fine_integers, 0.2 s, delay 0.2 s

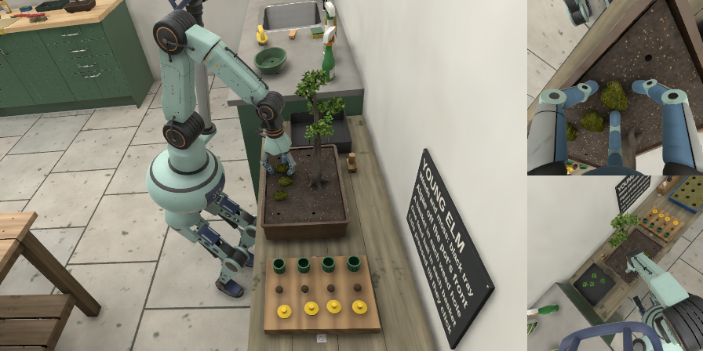R 343 20 100, 5 1 -100, 76 65 4, 57, tips 0 -37 147, 32 18 147, -32 18 147. Base. Camera 772 -783 911, -39 62 -68, 89 43 -12
34298,1960,10042,12967,28169,481,5705,0,-3667,14676,3179,1813,14679,-3155,1797,14675,0,0,0

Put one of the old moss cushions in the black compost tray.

34307,1969,10044,12948,28169,491,3271,0,-2551,14632,2080,1213,14679,-2055,1197,14675,-1,0,0
